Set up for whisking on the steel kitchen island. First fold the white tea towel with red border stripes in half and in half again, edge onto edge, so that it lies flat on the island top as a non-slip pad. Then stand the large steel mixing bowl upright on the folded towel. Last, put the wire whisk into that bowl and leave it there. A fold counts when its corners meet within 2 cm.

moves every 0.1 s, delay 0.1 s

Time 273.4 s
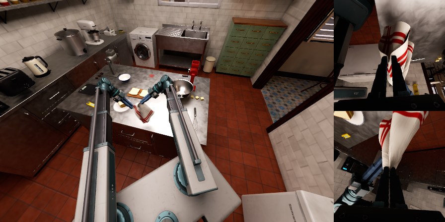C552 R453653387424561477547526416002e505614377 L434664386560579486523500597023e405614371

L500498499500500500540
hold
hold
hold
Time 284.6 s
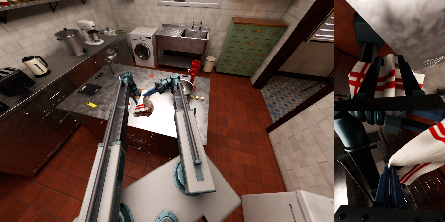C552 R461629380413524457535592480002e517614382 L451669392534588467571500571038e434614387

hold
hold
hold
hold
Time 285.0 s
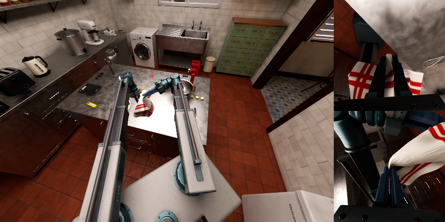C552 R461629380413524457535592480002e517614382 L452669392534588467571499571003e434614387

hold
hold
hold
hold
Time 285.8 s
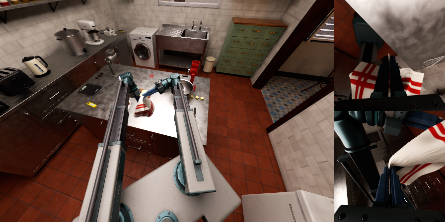C552 R461629380413524457535592480002e517614382 L452669392534588467571499571003e434614387

hold
hold
hold
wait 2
R504507501500502495500 L497503502506498504500
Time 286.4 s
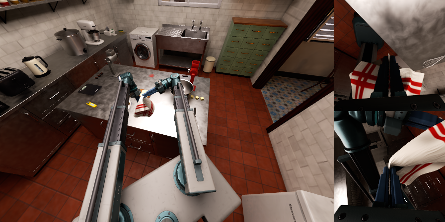C552 R461629380413524457535592480002e517614382 L452669392534588467571499571003e434614387

R509516503500505490500 L494509507512496507500
R513522504499508487500 L492513510518495510500
R514525505499509486500 L490513514522495512500
R514524507499509486500 L489508516524495513500
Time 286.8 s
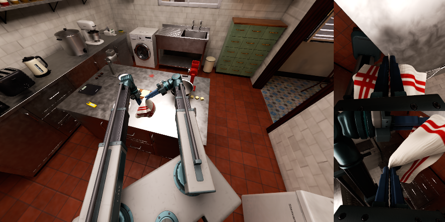C552 R465638383414539466548584475002e520614379 L448675397522597491567492574003e437614377

R513522507499509486500 L489502516524496514500
R510519509498509488500 L489496517524496513500
R507517511498508489500 L489489518525497512500
R503515516498507490500 L488483519525498512500
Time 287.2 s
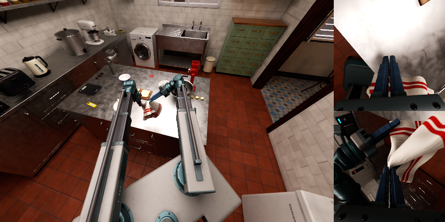C552 R470647387419553475558574465002e522614378 L443674405503596527565478572003e444614362

R500513520498506491500 L489477519525498512500
R499510522498506492500 L490472519525499512500
R498507522498507494500 L491467518524499513500
R499503520499508497500 L493462515524499515500
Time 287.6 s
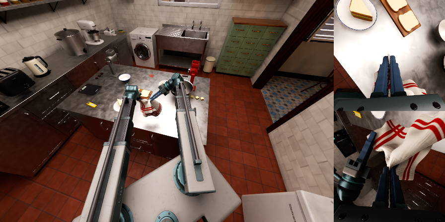C552 R470652397423561481562565457002e519614384 L439664413485580559569466563003e449614351

R500500518499508498500 L496457513523499516500
R500499517499507499500 L498454512523499516500
R498499517499507499500 L500451512522500516500
R495498517499507499500 L502450509520500519500
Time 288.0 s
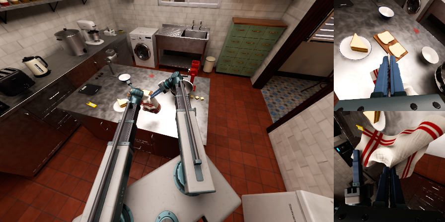C552 R470653406422562488558564449002e519614388 L438646419469550581578464552003e457614343

R491498515499506500500 L505449504518499521500
R488497513500506501500 L507447501518499521500
R486497511500505501500 L508448499517500521500
R487497507500503501500 L506456497514500518500
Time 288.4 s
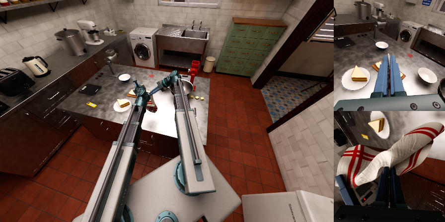C552 R465653412421561494553563444002e516614391 L441625421458518589587478545003e465614340

R490497504500502501540 L504467496510500513500
R496498501500502500540 L501481496506500507500
R500500499500501500540
R501500498500500499540
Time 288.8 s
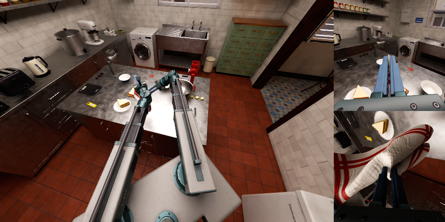C552 R462652414420560496551564443022e514614391 L443617420457504590589484543003e466614338

R500499498500500500538
hold
R500499498
hold
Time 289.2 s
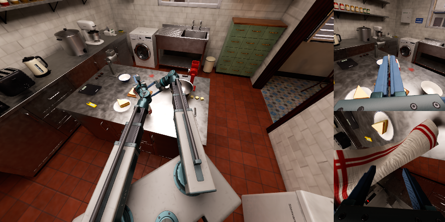C552 R462652414421561496552564443060e514614391 L442617420457504590589484543003e466614338

hold
hold
hold
hold
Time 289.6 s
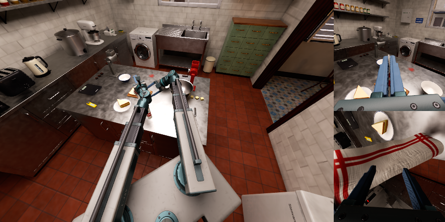C552 R462652414421561496552564443060e514614391 L442617420457504590589484543003e466614338

R501499499 L500497498501500501500
R507500501497505499500 L501492499502500505500
R515502503493511498500 L503486500503500509500
R523503505489517497500 L504478500504499513500
